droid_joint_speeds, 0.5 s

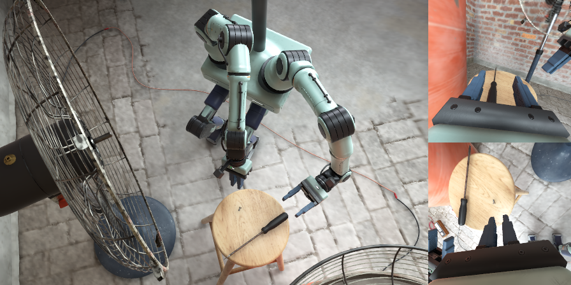R joints 108 -56 135 87 23 31 -155, 380 197 567, 27 23 -94, 0 -97 -24, 17. L joints 36 41 -24 108 107 101 12, 350 404 554, 91 -42 -2, -42 -91 0, 60. Torso joints 17. Camera 762 321 1775, -36 -21 -91, -51 86 1

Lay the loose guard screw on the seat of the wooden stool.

[-0.14, 0.17, -0.09, 0.18, -0.07, 0.02, 0.01, 0.82, 0.00, -0.17, -0.03, 0.10, -0.07, -0.01, 0.06, 0.36, 0.000]
